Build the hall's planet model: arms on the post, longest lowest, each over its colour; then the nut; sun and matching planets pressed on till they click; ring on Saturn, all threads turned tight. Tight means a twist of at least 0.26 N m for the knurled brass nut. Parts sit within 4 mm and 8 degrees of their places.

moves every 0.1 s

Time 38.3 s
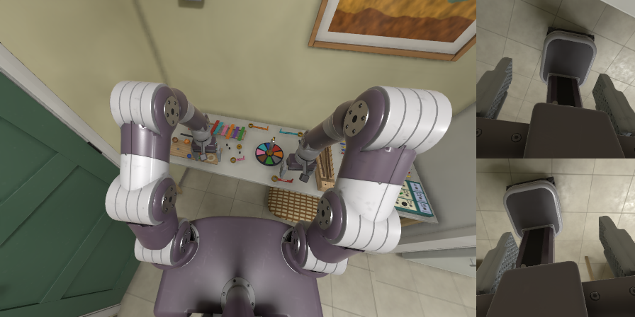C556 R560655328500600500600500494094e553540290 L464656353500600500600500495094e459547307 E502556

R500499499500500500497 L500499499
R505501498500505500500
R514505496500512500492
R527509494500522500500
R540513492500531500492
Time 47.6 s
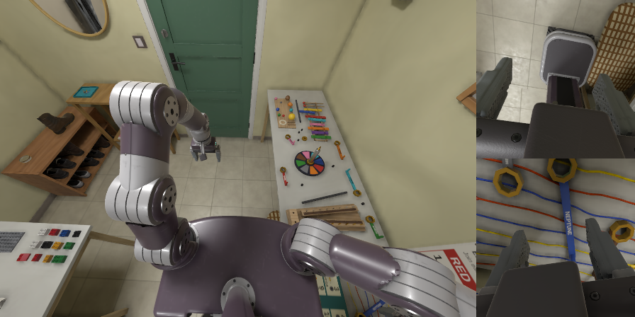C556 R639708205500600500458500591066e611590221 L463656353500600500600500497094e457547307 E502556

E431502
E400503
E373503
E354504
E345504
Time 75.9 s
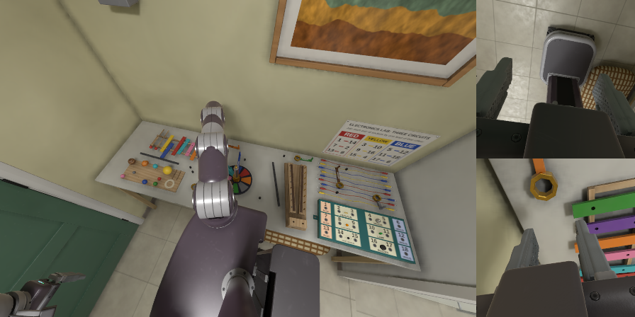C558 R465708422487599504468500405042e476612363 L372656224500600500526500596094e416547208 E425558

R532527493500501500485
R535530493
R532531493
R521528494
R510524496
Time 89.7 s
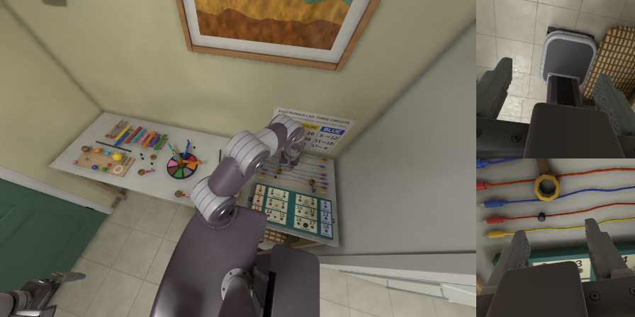C558 R567706360500600500598500480062e535594332 L372655224500600500526500596094e415547209 E425558

R502521522
R503528529501500500485
R503532531
R503532529
R501528519
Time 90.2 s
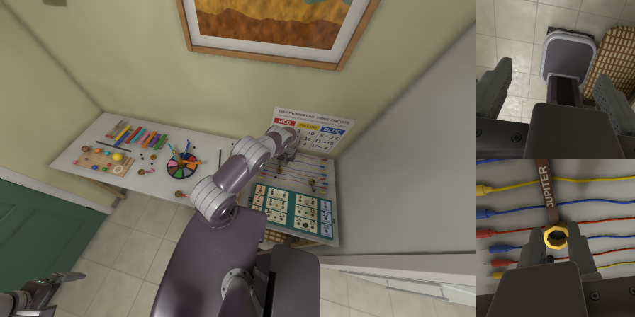C558 R569721374499600499598501480027e534616339 L372655224500600500526500596094e415546209 E425558

R500524508
R500518501501501499500
R500513499
R500507500
hold
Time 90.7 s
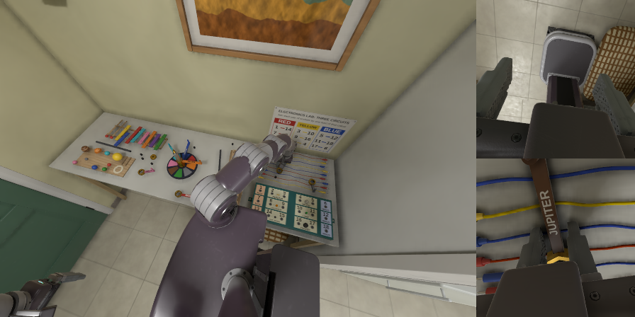C558 R569730376500600500598500479027e533627339 L372655224500600500526500597094e415547209 E425558

hold
hold
R499498499500500500472
hold
R500499499
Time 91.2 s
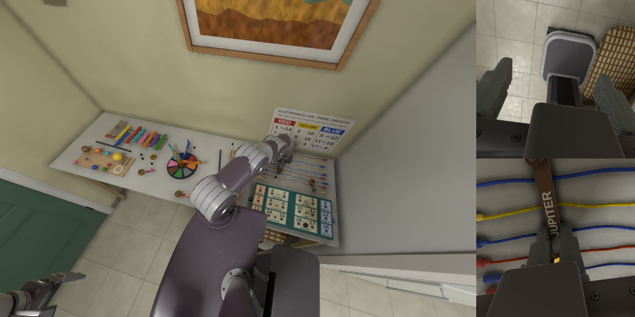C558 R569730376500600500598500479013e533627339 L372655224500600500526500596094e415547209 E425558

hold
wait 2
R499498499
R499489499
R499478499500499500500
R495466499500497500500
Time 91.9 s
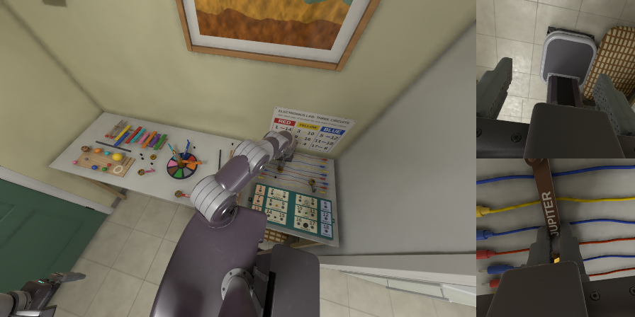C558 R568725376500600500598500480012e533622339 L372655224500600500526500596094e415546208 E425558

R488461498500494500500
R471465497499487500500
R455473496499480500500
R444478495499475500500
R439481494499472501500
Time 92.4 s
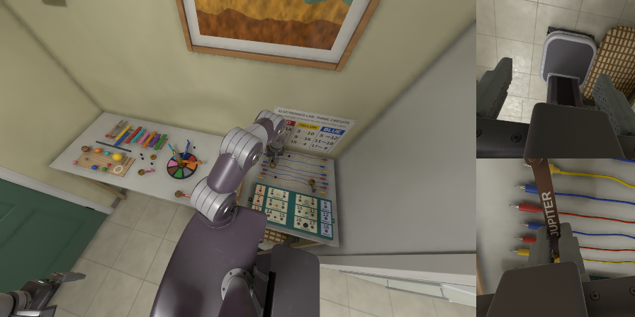C558 R548709375501600500599499513012e525598341 L372655224500600500526500596094e415547209 E425558

R437482493499471501500e465471501
R437482493499471501500
R437482493500471501500
R437482493500471501500
R437482494499471501500
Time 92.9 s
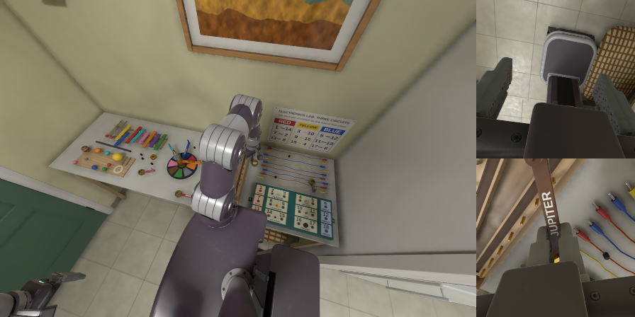C558 R515700372501600501578499562012e505583342 L372656224500600500526500596094e415547209 E425558

R437482494499471501500
R437483493499470501500
R437482493499470501500
R437482493499471501500
R437482493500471501500
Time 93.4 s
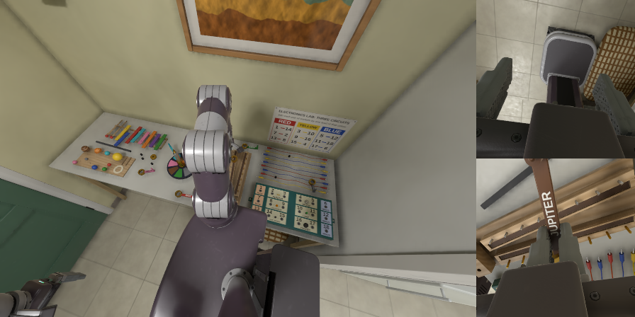C558 R485692370501600500540500592012e484573339 L372656224500600500526500596094e415547209 E425558

R437482493500471501500
R437482493499471501500
R437482493499471501500
R437482493500471501500
R437482492500471501500
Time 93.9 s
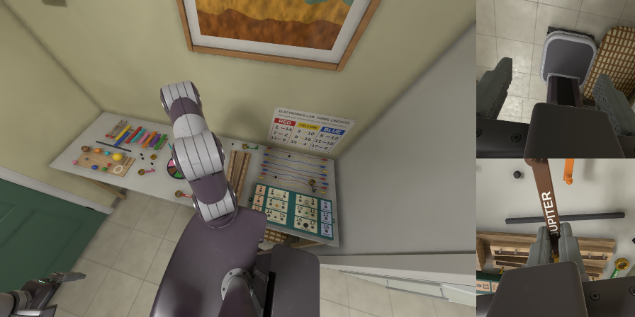C558 R449683367501600500483500598012e464567333 L372656224500600500526500596094e415547209 E425558

R438482492499471501500
R442483493499473501500
R448484494500476501500
R461488495500482501500
R474492496500487501500
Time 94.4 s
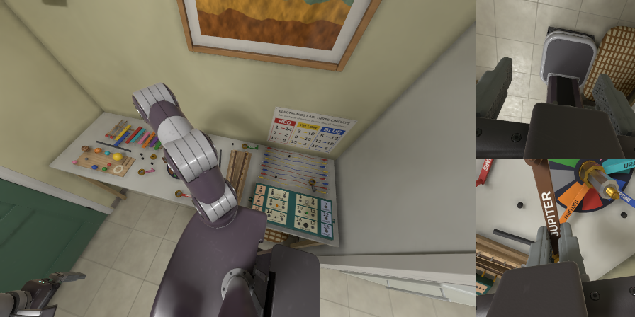C558 R424676365501600500446501584012e450566328 L372656224500600500526500596094e416546209 E425558

R487495498
hold
hold
hold
R492500502
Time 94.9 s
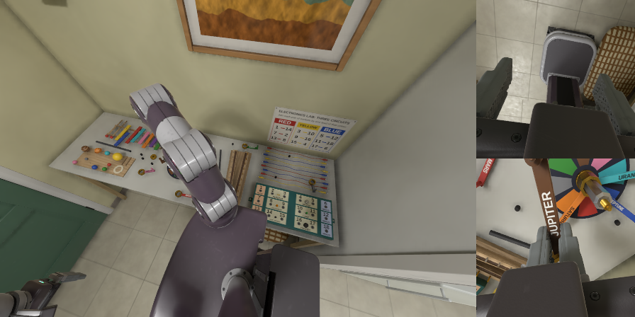C558 R420675365500600500441500581012e449566328 L372656224500600500526500596094e416546209 E425558

R481501506500499500500
R469503512
R462506515
R467510513
R476514509
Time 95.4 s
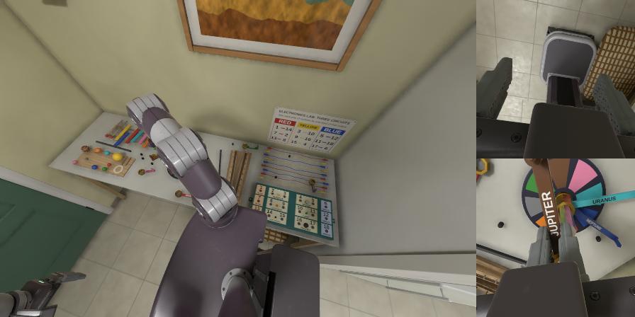C558 R405680371501600499440501580012e440576332 L373656224500600500526500596094e416546209 E425558

R488520504
R497525501
R501522499
R501516499
R501513499
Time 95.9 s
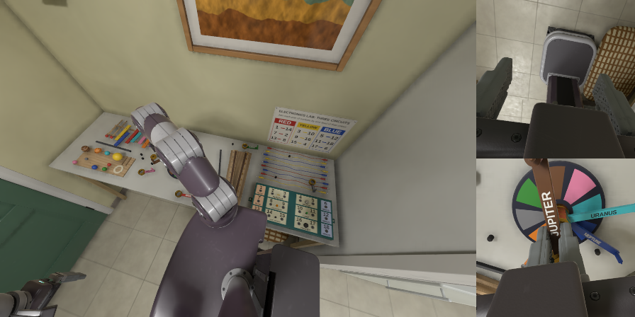C558 R402690373500600500441500580012e436586335 L373656224500600500526500596094e416546209 E425558

R501515499
R502523499
R502529499
R502531499
R502529499
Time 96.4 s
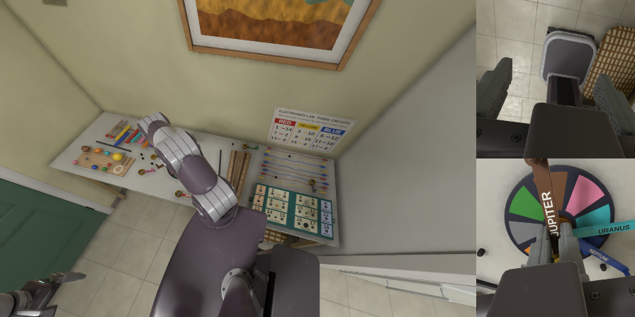C558 R402704373500600500440500580012e434596337 L373656224500600500526500596094e416546209 E425558

R502521499
R502512499
R502504499
hold
hold
R502499499500500500513
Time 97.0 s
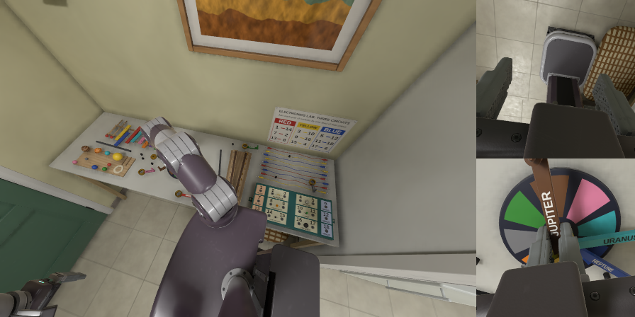C558 R402711373500600500440500580012e434602338 L373656224500600500526500596094e416546209 E425558

hold
hold
R501498499
R501497499
R501489499
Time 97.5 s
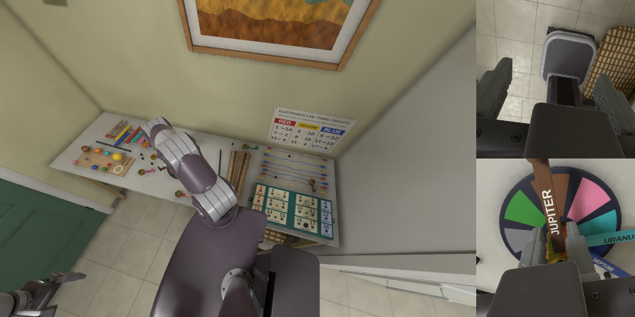C558 R402710373500600500440500580025e434602338 L373656224500600500526500596094e416546209 E425558

R501478499
R501464499
R502453499500501500522
R509446499500506500500
R517446499499513499518
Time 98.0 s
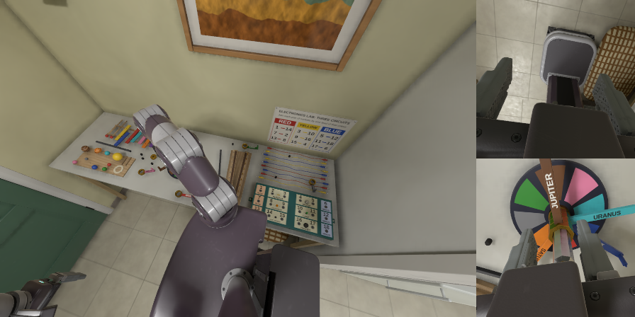C558 R403694373500600500442499581047e437585335 L373656224500600500526500596094e416546209 E425558

R527454500499521499500
R534466500499525500500
R532481500500523500500
R525493500500519499500
R524504499499518499500
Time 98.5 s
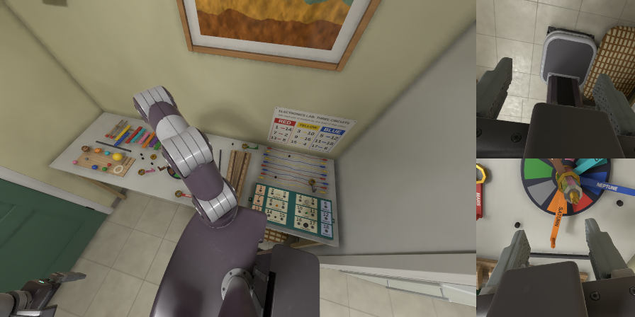C558 R417676373499600501476499597065e447570333 L372656224500600500526500596094e415546209 E425558

R525514500500519499500
R526530500500519500500
R524543500500518500500
R521549500500515500500
R516546500500511500500e501535512 Le500499500
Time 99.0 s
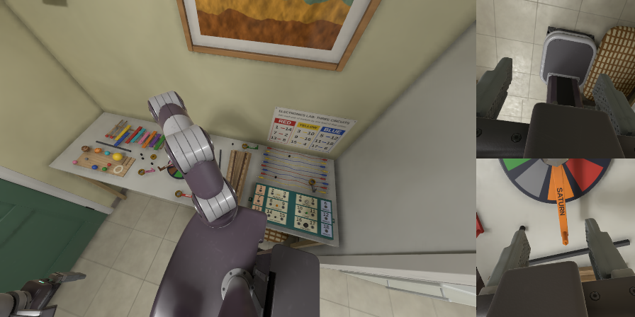C558 R429691373500600500510500600065e450580339 L372656224500600500526500596094e416546209 E425558

R511536499501507500500
R507523499501505500500
R504510498
hold
hold
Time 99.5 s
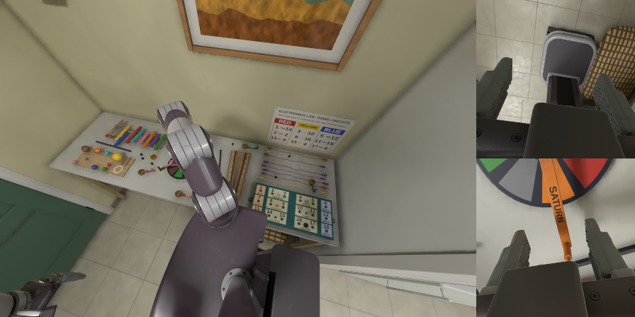C558 R434705373500600500520500598065e451588342 L372656224500600500526500597094e416546209 E425558

R500499499
B500501500
B499508500
B498521500
B496535500
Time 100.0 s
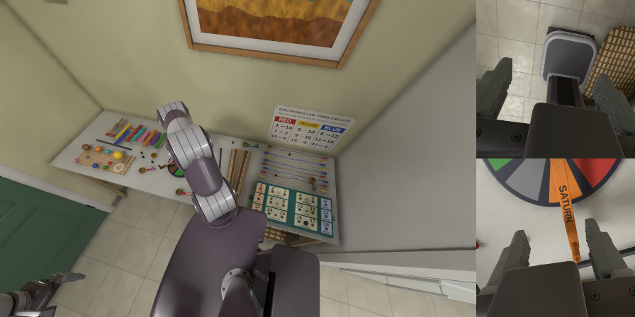C558 R433706371500600499520501598065e451588340 L372655223500600499526501596094e415546207 E425558

B495547500
B495555500
B494559500
B494558500
B495552500
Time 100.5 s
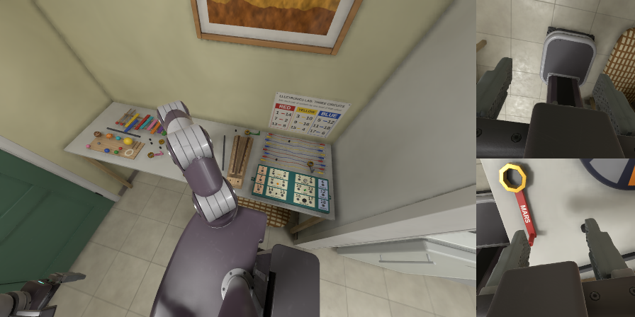C558 R434705374500600500520500598065e452588345 L372656225500600500526500597094e416546213 E425558

B496542500
B497529501
B498515501
hold
hold
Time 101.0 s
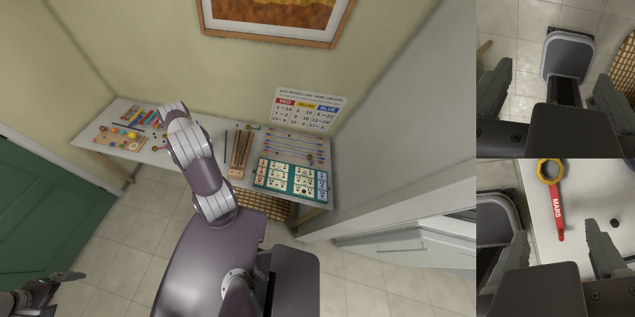C558 R434705374500600500520500598065e451589343 L372656225500600500526500596094e416546210 E425558

hold
hold
hold
hold
hold
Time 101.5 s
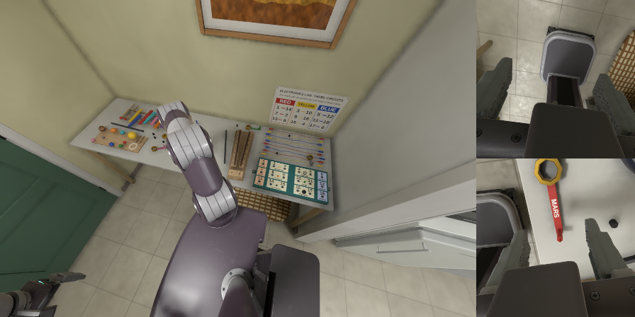C558 R434705373500600500520500598065e451588342 L372656224500600500526500597094e416546209 E425558

hold
hold
R502509499500500500489
R504520497500501500466
R505533497
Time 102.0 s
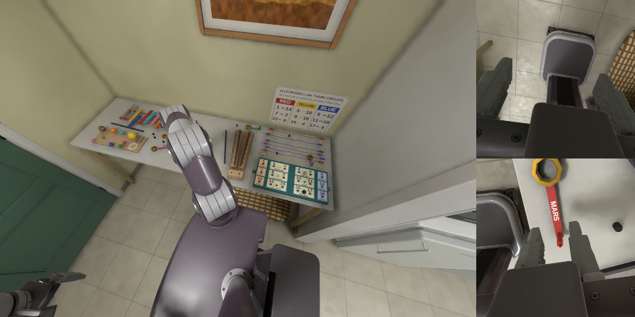C558 R434710373500600499520500598031e450592343 L372656224500600500526500596094e416546209 E425558

R506541497501501500495
R505540497
R503532498
R502523499
R501515499
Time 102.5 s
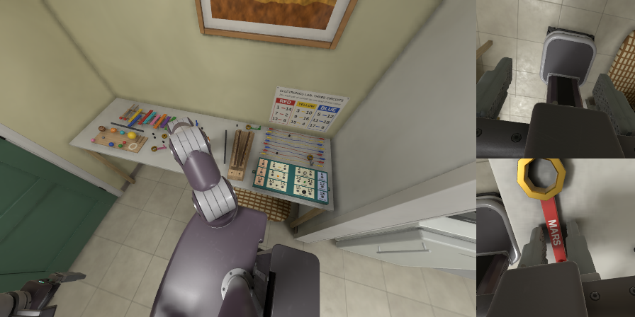C558 R436729372500600500521500598026e450609345 L372656224500600500526500596094e416546209 E425558

hold
R500501499
hold
hold
R501500499500501500474
hold
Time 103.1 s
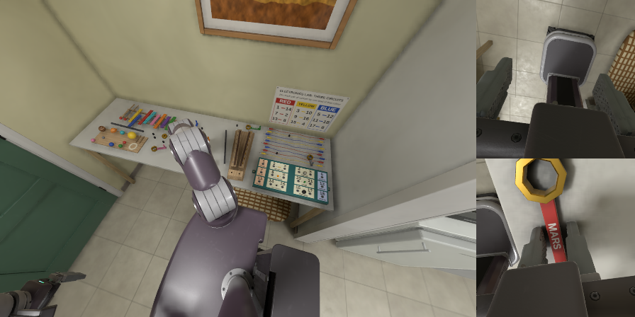C558 R436730372500600500521500598026e450611346 L372656224500600500526500596094e415546209 E425558

hold
hold
hold
hold
R501494499
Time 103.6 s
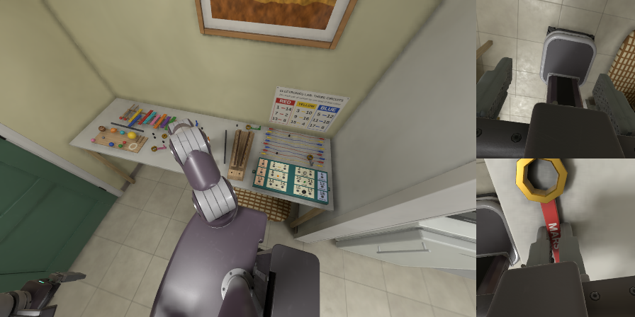C558 R436730372500600500522500598012e450611346 L372656224500600500526500596094e415546209 E425558

R501483499
R501469498500498501500
R502458496500496501500
R506450491500489500500
R510444485500478499500
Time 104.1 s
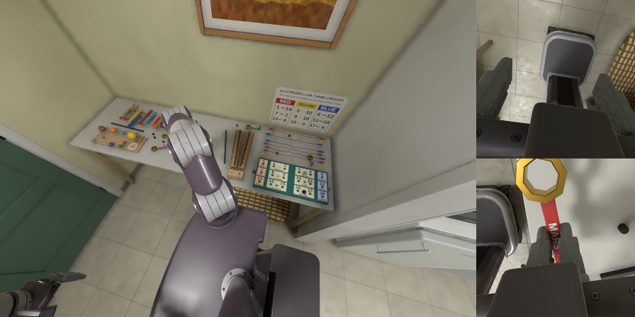C558 R438711369500600501509499600012e451594343 L372656224500600500526500596094e416546209 E425558

R514440479500470499500
R517439475499466499500
R517441475499466499500
R516446476499468499500
R513456481499473500500
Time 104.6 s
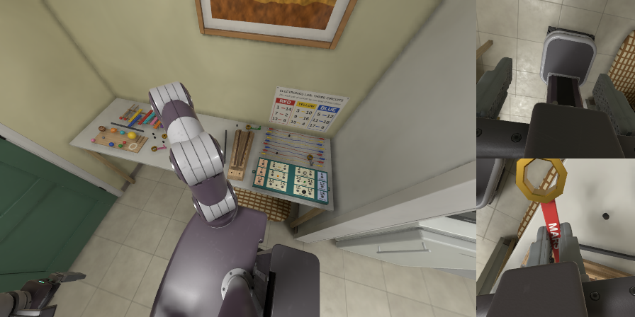C558 R445681358500600501452499588012e460565329 L372656225500600500526500596094e415546209 E425558

R510469486499481500500
R506482492500489500500
R502492496
hold
hold
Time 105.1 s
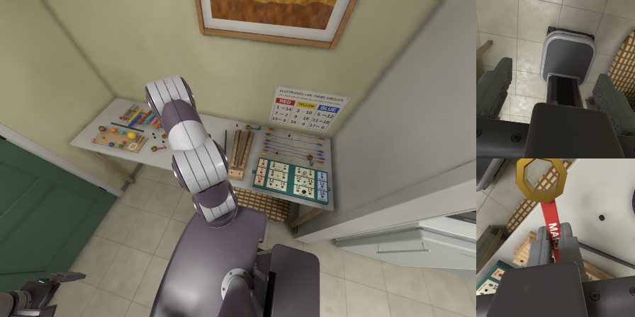C558 R447675355500600501440499580012e463558323 L372656224500600500526500596094e415546209 E425558

R501498499
B502497500
B507490500
B515479500
R499501503499500500500 B522468499
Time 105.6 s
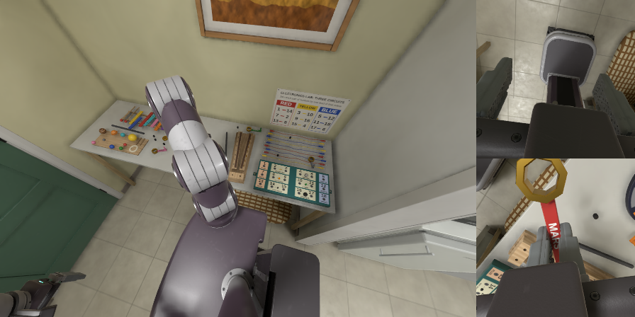C557 R447674356500600502440499580012e463558324 L372655226500600501526499597094e415546210 E425558

B528459499
B533453499
B535450499
B535449498
B534451498
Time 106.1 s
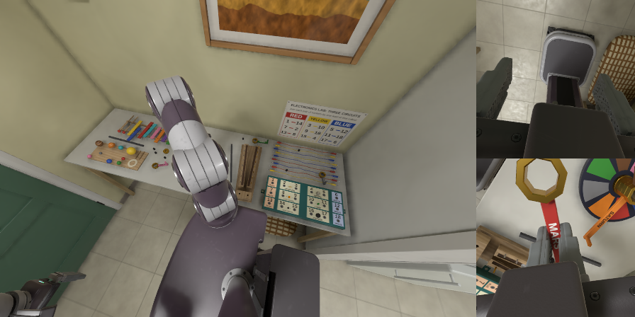C558 R447675355500600500440500580012e464558319 L372656224500600500526500596094e417546205 E425558

B531456499
B526463499
B519472499
B512482500
hold
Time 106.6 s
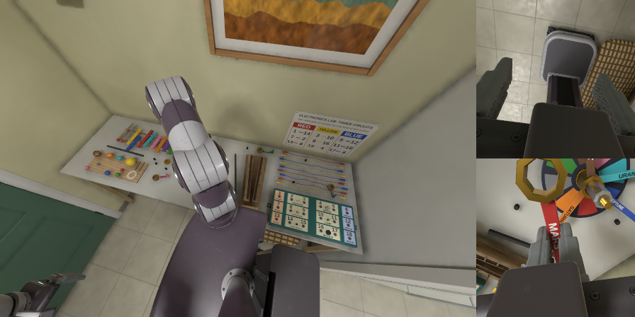C558 R448675353500600500440500580012e464558320 L373656223500600499526501596094e416546206 E425558

hold
hold
hold
hold
hold
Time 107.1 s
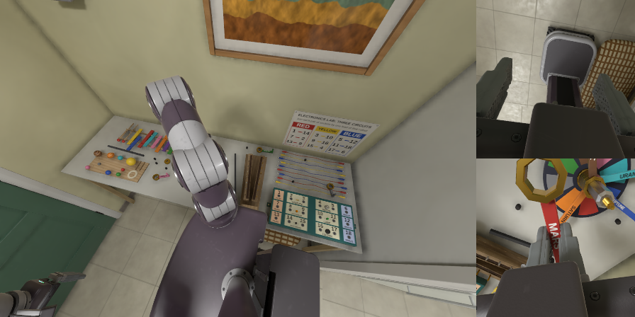C558 R447675355500600501440500580012e463558324 L372656225500600500526500597094e415546210 E425558

hold
hold
hold
hold
R501500508
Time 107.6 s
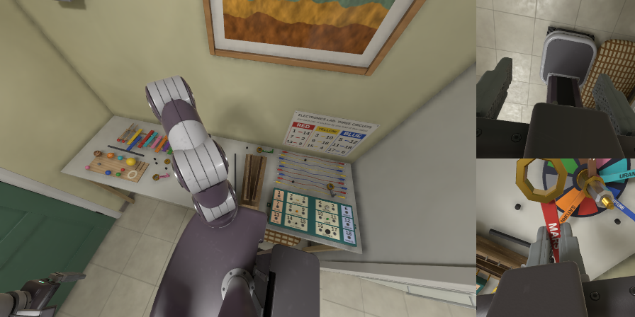C558 R447675355500600501440500580012e463558323 L372656225500600500526500596094e415546209 E425558

R501502519
R502503532
R503505541
R504506542500500501500
R503509536
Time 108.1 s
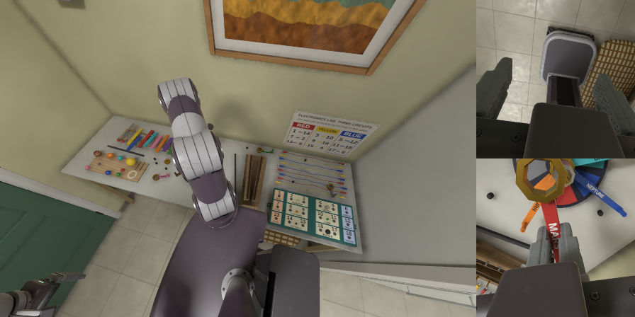C558 R448678374500600499440501580012e463565334 L372656224500600500526500596094e415546209 E425558

R502516522
R501523508
R501523501
R501519498
R501515498
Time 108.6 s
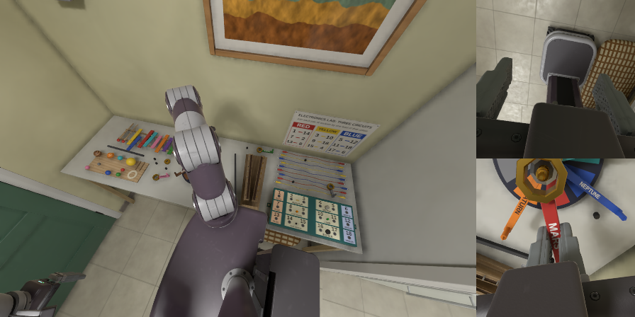C558 R449689378500600500440500580012e462575341 L372656224500600500526500596094e415546209 E425558

R501514498
R501517499
R502523498
R502526499
R502526499
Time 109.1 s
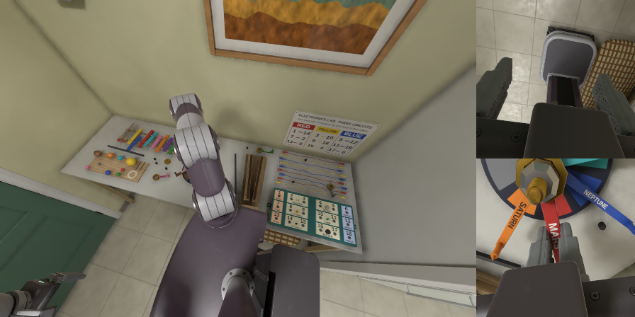C558 R449702378500600500441500580012e461584345 L373656224500600500526500596094e416546209 E425558

R502519499
R502511499
R503504499
hold
hold
hold
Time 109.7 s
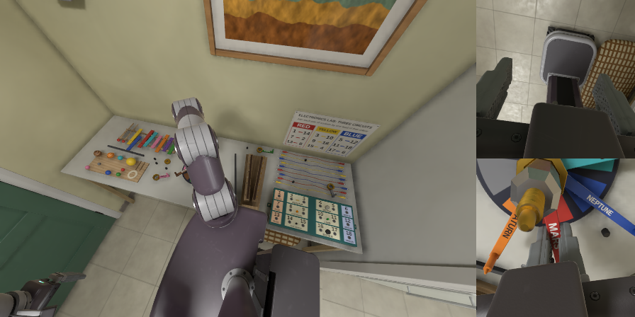C558 R449707379499600500441500580012e461589347 L373656224500600500526500596094e416546209 E425558

R501498499500500500500
hold
hold
hold
R501498499
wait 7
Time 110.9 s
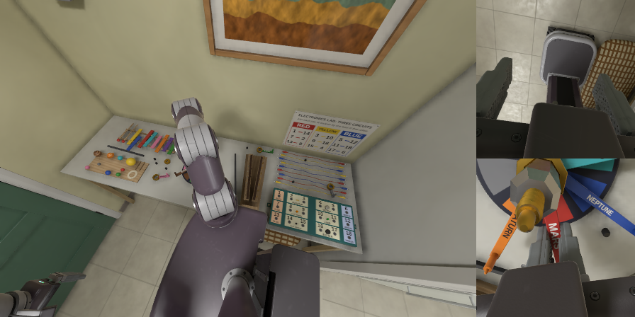C558 R448707378499600500441500580012e460589346 L372656224500600500526500596094e416546209 E425558

R501499499500500500513
hold
hold
hold
R500498499
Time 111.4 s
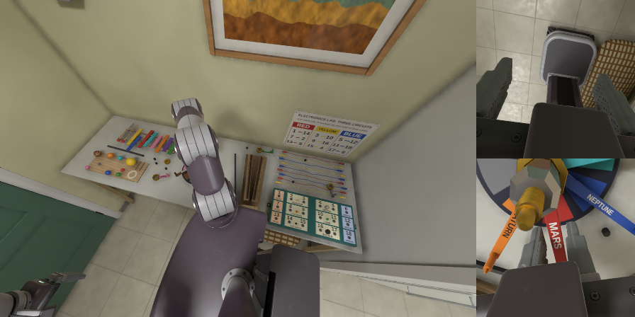C558 R448707378500600500441500580025e460589346 L372656224500600500526500596094e415546209 E425558

R501490499
R502479499
R503466499
R504458499500500500503
R513464502500503499500
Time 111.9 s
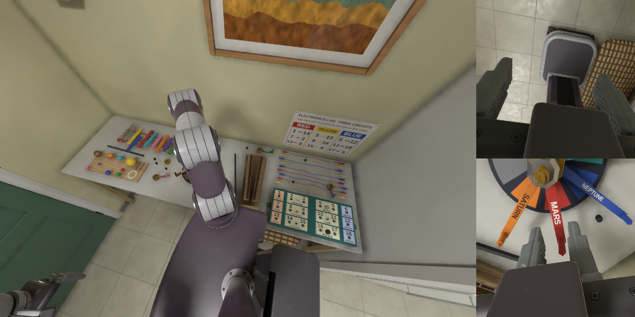C558 R450692379499600501441499581028e462578343 L372656224500600500526500596094e415546209 E425558

R525477506501506499505
R539492510502510500500
R551504514502513500505
R559509516503515499500
R562510516503516499505
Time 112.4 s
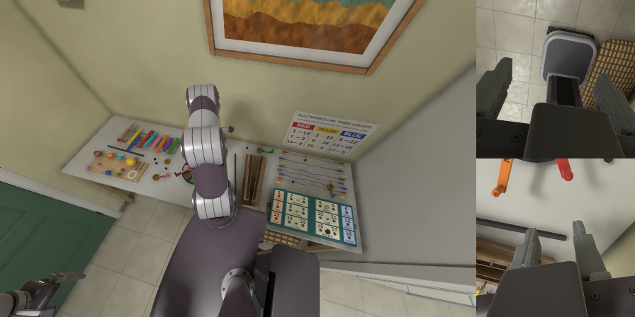C558 R474691385500600504460496592043e475575344 L372655224500600500526500596094e415546209 E425558

R562511515503516499500
R562511516504516499506
R563510516504516500500
R563510516504516500505
R563510517504516500500
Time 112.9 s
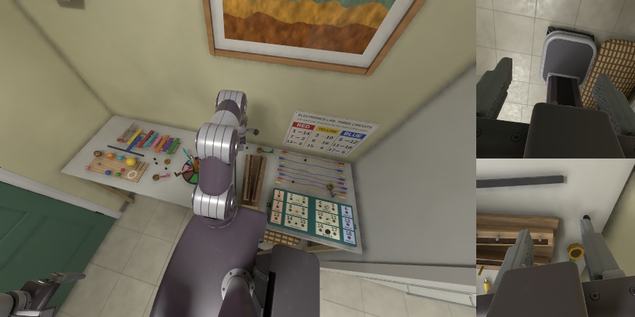C558 R507697394501600509488491599054e495583348 L372656224500600500526500596094e415546209 E425558

R563511516504516500506
R562511516504516500500
R561510516504516500504
R557509515504515500500
R550508513504513500500
